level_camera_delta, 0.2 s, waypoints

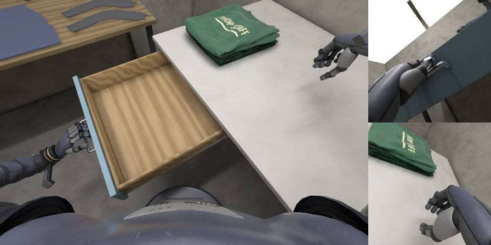R 401 323 363, 1 100 9, 1 -9 100, 30, tips 15 25 124, 21 69 125, 4 70 125, -12 70 121, -28 72 109. L -340 567 252, 83 37 42, -32 93 -18, 0, tips 64 -96 80, 23 -80 104, 5 -87 110, -14 -78 106, -31 -67 92. Base. Head 0 60. Camera 1251, 0 87 50, 100 0 0

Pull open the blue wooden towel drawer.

R501500499500500500500t500500500l500500500 L504482504504496496500t500500500i500500500m499486502r500500500l500501498 B500500500
